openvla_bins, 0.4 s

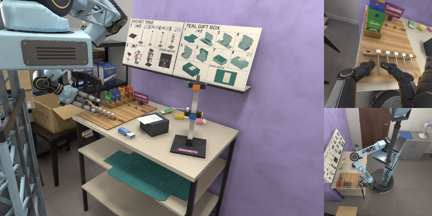R -438 -11 1255, 56 46 69, 76 5 -65, 13, tips 0 -20 176, 30 124 157, 0 17 178, -30 125 157. Base. Camera 552, 7 -93 -37

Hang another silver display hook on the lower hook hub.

139 136 140 128 128 128 23 128 128 128 128 128 128 128 128 128 128 128 128 128 128 128
